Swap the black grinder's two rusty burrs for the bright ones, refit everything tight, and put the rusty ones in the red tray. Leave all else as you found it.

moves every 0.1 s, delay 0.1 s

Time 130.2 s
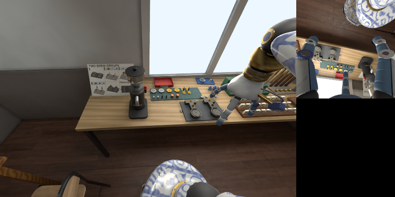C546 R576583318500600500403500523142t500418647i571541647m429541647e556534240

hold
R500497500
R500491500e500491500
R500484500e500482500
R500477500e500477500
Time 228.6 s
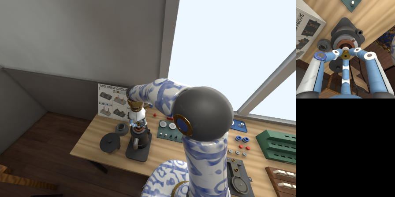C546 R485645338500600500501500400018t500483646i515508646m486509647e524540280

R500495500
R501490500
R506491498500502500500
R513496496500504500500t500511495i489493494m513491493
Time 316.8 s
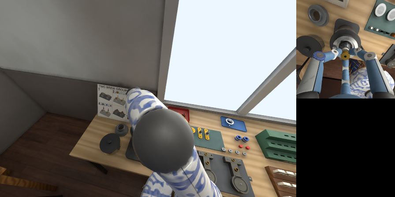C546 R485647338500600500590500456022t500480647i516509647m483509647e507544270

R500500500500468500500t500495500i506503500m496502500
R501500500500458500500m496502500
R501500500499450500500
R500499500499445500500i501501500m498501500
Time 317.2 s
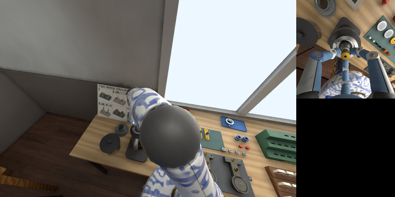C546 R485647338500600500600500499031t500476646i520512646m480511646e510543272

R500499500500443500500
R500500500500443500500e507498503
R500500500500443500500
R500500500500443500500
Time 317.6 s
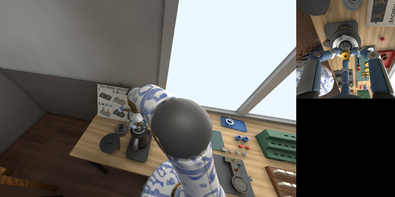C546 R485647338500600500568500573034t500475646i522512646m478512646e514542274

R500499500500443500500
R500500500500443499500
R500500500500443499500
R500500500499443500500
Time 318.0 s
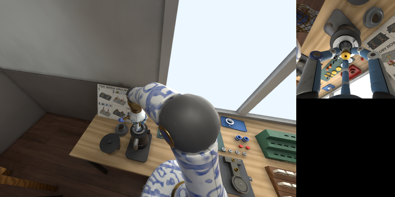C546 R485647338500600501491499600034t500475646i522512646m478512646e518541276

R501499500499443500500
R500499500500443500500
R500500500500443500500
R500500500500443499500e503500503
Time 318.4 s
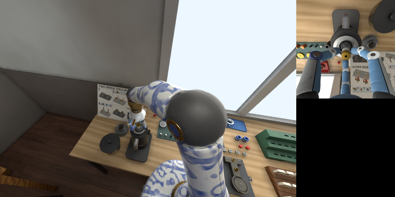C546 R485647338500600500420500559034t500475646i522512646m478512646e521540279

R500500500500443499500
R500500500500442499500
R501500500499443500500
R500500500499443500500
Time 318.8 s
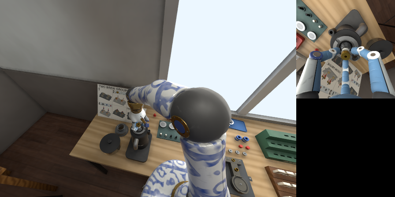C546 R485647338500600501402500479034t500475646i522512646m478512646e524540280

R500500500500443500500
R500500500500444500500
R500499500500450499500
R500499500500457499500
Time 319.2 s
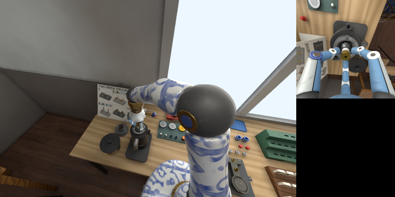C546 R485647338500600500450500413034t500475646i522512646m478512646e527540283

R500500500500468500500e501500500
R501500500500478500500
R500500500500488500500
hold
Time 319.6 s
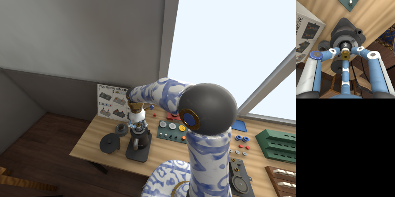C546 R485647338500600500498500400034t500475646i522512646m478512646e528541283

hold
hold
Rt500502500i498499500m502499500
Rt500505500i496498500m504498500
hold
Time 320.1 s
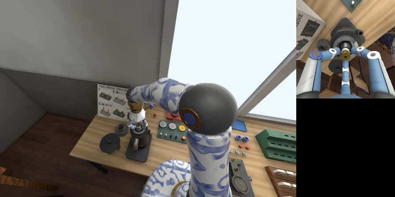C546 R485647338500600500502500400033t500476646i521512646m478512646e528541283

Rt500505500i496498500m504498500
Rt500505500i496497500m504498500
Ri496497500m504498500
Rt500499500i496497500m500501500
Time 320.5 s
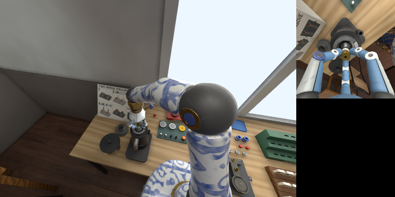C546 R485647338500600500502500400023t500482647i517510647m483510646e528541283

Rt500503498i496498498m504498498
Rt500509496i490494494m511493494
Rt500512495i487493493m514491493
R500499500500502500500i488493493
R500499500500509500500
R500499500500518500500i488493493
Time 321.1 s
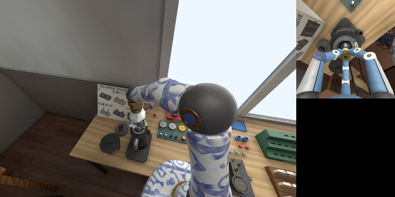C546 R485647338500600500500500400019t500483646i515508646m484509646e528541283

R500499500500531501500
R500499500500542501500
R500499500500550500500t500511495i486493493m513491493
R500499500500555500500t500512494i484493491m515489491
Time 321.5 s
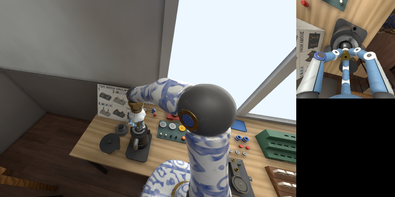C546 R485647338500600500459500409019t500483646i515508646m484510646e527540282

R500499500501558500500t500514493i482492490m516488490
R500499500501558500500i481491489m517488489
R500499500500558500500
R500499501500558501500i482491489e491500494
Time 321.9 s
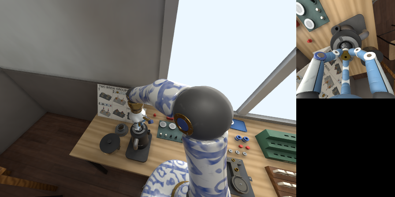C546 R485647338500600500405500469018t500483646i515508646m485509646e524540281

R500499501500558501500
R500499500500558500500
R501499501500558500500
R501498501501558500500
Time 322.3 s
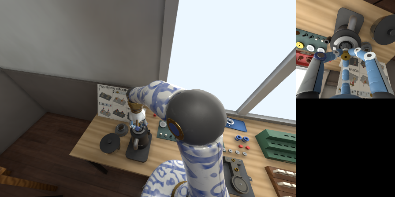C546 R485647338500600500414500552018t500483646i515508646m485509646e521541279

R501498500501558500500
R501499501500558501500m516488490
R501499501500558501500
R501498500500558500500e490501493
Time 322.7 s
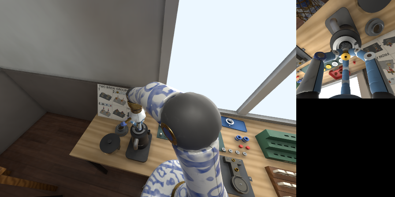C546 R485647338500600500483500599018t500483646i515508646m485509646e518541277

R501498500500558500500
R501498500501558500500
R502498500501558500500
R501498500500558500500
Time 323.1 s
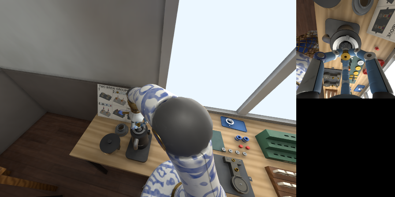C546 R485647338500600500563500578018t500483646i515508646m485509646e514542275

R501498500500558500500
R501498499500557500500
R501498499500550500500e489503492
R501498499500542500500
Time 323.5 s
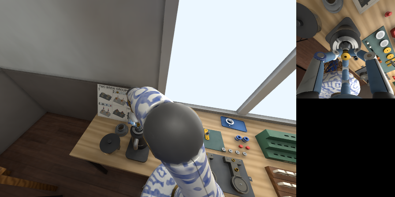C546 R485647338500600500600500504018t500483646i515508646m484508646e510543272

R501498499500532500500
R501498499500522500500
R501498499500512499500
hold
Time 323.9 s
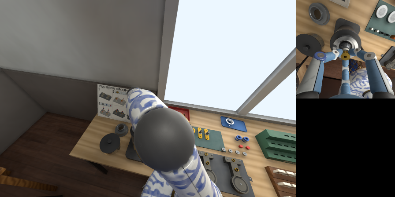C546 R485647338499600500590501456018t500483646i514508646m484508646e507544270

hold
R501498499500499500500t500511495i486493493m513491493
R501498499500498500500t500504498i495498498m504497498
R501498499500496500500t500499500i501500500m499500500
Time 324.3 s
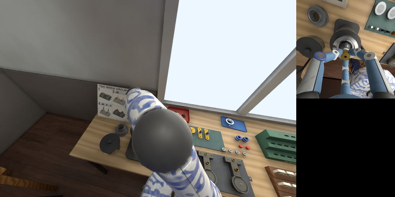C546 R485647338500600500588500452019t500483646i515508646m484508646e506544270

R501498499500494500500t500499500i501501500m499501500
R500499499500488500500t500499500i502501500m499501500
R500500500500480500500t500499499m498502499
R500500500500469500500t500496500i504502500m496503500
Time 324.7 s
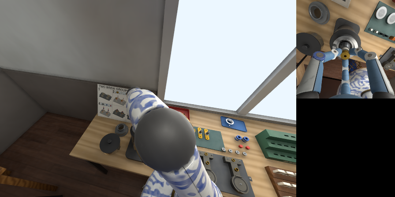C546 R485647338500600500594500465023t500480647i517509646m483509646e507543271

R500500500500458500500t500495500i504503500
R500500500500450500500
R500499500500445500500i502502500
R501499500500443500500
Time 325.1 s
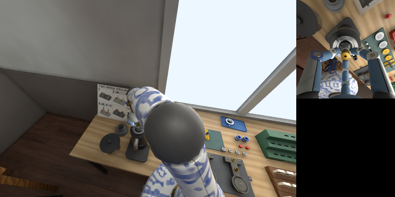C546 R485647338500600500596500528032t500475647i520512646m479512646e511542273

R501500500500443499500i501500500
R500500500500443499500e506499504
R499500500499443500500
R500500500499443500500
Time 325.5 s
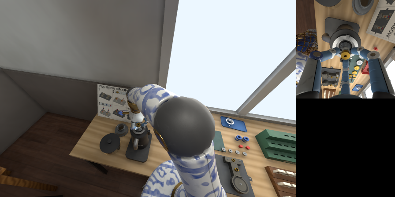C546 R485647338500600501543499590033t500475647i521512646m479512646e515541275

R501499500499443500500
R501499500500442500500
R500500500500443500500
R500500500500443500500
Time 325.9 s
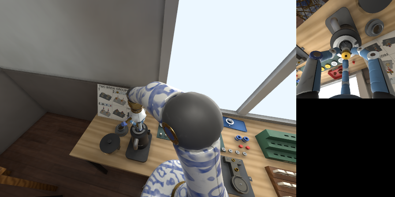C546 R486647338500600500460500592033t500475647i521512646m479512646e519541277

R500500500500443499500
R500500500500443499500e504500503
R500500500499443500500
R500500500499443500500
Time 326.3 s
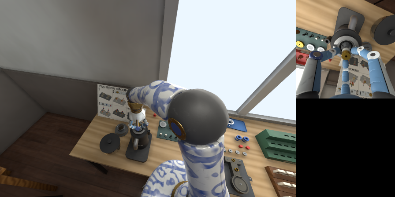C546 R485647338500600500405500531033t500475647i521512646m479512646e522540279

R500499500500443500500
R500499500500443500500
R500500500500443499500
R500500500500443499500
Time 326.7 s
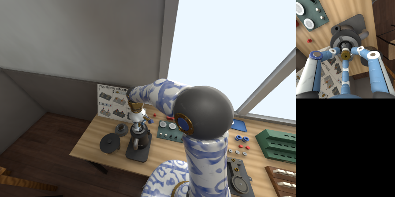C546 R485647338500600500413500450033t500475647i521512646m479512646e525540281

R500500500500444500500e504500502
R501500500500449500500
R500500500500457500500
R500500500500468500500
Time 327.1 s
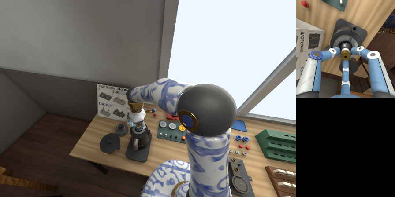C546 R485647338500600500474500403033t500475647i521512646m479512646e527540282

R500499500500478500500
R500499500500489500500
hold
hold
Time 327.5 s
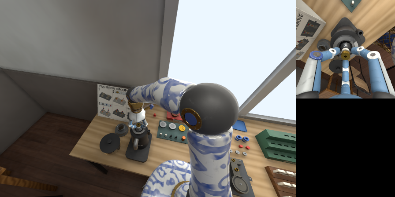C546 R485647338500600500501500400033t500475647i521512646m479512646e528540283

R500500500500500500500t500503500i498499500m502499500
Rt500505500i496498500m504498500
Rt500505500
Rt500505500i496498500m504498500
Rt500505500i496498500m504498500
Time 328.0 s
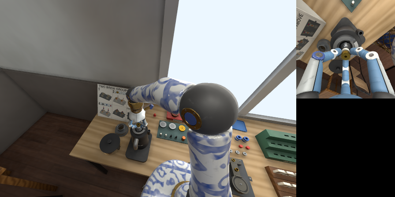C546 R485647338500600500501500400025t500480647i518510646m482510646e528541283

Rt500505500i496498500m504498500
Rt500500499i496498500m499500500
Rt500504498i495497498m505497498
Rt500510495i489493493m512493493
Rt500512495i487492492m515492492
R500500500500501500500
R501499500500509500500i488493493m513492493
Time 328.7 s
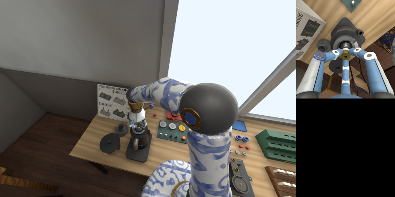C546 R485647338500600500501500400019t500483646i515509646m484509646e528541283

R501499500500519500500
R500500499500531500500
R500499500500542500500
R500499500500549500500i487493493m514491493
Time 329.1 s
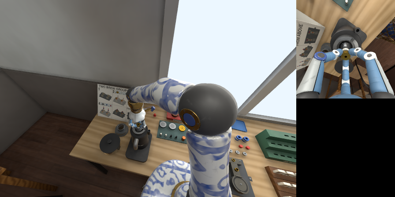C546 R485647338500600500475500403019t500483646i515508646m484509646e527540283

R500500500500552500500t500512494i485492491m515490491
R500499500500554501500t500514493i482491490m517489490
R500499500500554500500
R500499500500554500500m517488490e491500494
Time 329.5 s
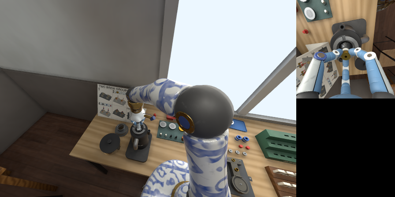C546 R485647338500600500415500447018t500484646i515508646m485509646e525540281

R500499500501554500500t500514493
R500499500501554500500
R500499500500554501500
R500499500500554501500
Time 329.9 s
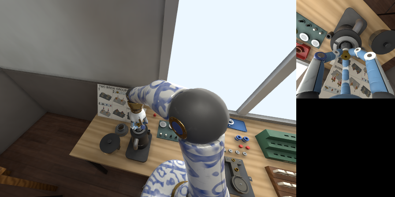C546 R485647338500600500403500523018t500484646i515509646m485509646e522540279

R500499500500554500500
R501500501500554500500
R501499501500554500500
R501499500501554500500e491501494
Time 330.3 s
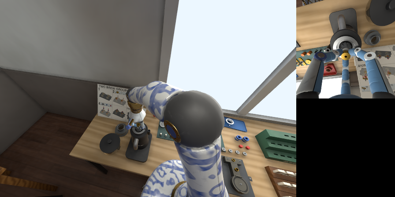C546 R485647338500600500449500586018t500484646i515508646m485508646e520541278

R501500500501554500500
R501499500501554500500
R501499501500555500500
R501500500500554500500
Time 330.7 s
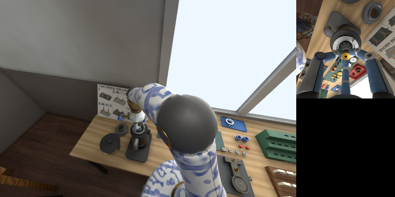C546 R485647338500600500526500597018t500484646i515508646m485508646e516541276

R501500500500554500500
R501499500501554500500e490502493
R501499500501553500500
R501500500501549500500
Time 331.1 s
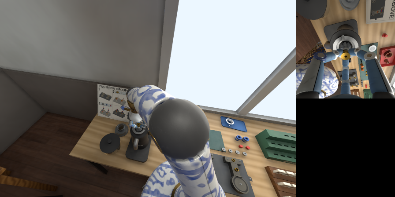C546 R485647338500600500587500549018t500483646i515508646m485508646e512542274

R501499500500543500500
R501499500500535500500
R501499500500528500500
R501499500500523500500t500513494i483493491m515490491
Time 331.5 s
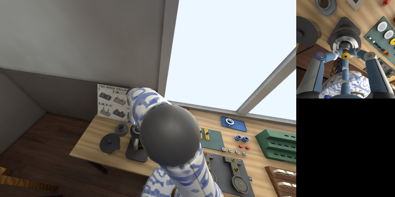C546 R485647338500600500599500487018t500483646i515508646m485508646e509543272

R501499500500520500500t500515493i481493490m517489490
R501499500500516500500
R501499500500512500500m516488490e495502496
R501499500500507500500i480494490
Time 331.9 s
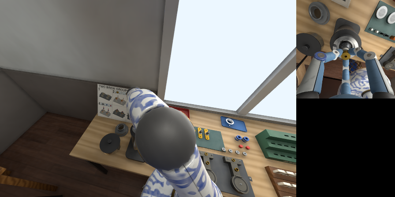C546 R485647338500600500591500458018t500483646i516507646m485509646e508544271

hold
hold
Rt500511495i485495493m512490493
R501498499t500504499i495498498m504496498
Rt500499500i501500500m499500500
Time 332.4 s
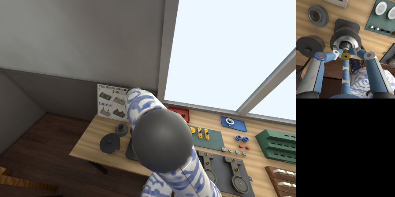C546 R485647338500600500588500453019t500483646i516507646m485509646e506544270

R501496500t500499500i501501500m499501500
R501488500t500499499i501502499m498501499
R502482501t500499499i501502499m498501499
R509485504500496500500t500495499i504503500m495503500
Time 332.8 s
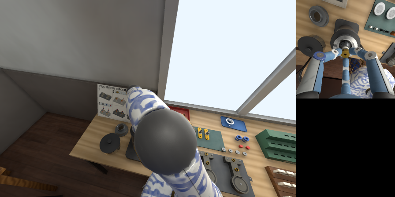C546 R486644338500600500588500453023t500481647i518508646m483510646e507543270

R517492509500491500500t500489500i509506501m490505501
R529501516500485499500t500484501i513509501m487507501
R538509521500479499500t500482500i515510500m484508500
R543514523500475500500t500486500i513508500m487507500
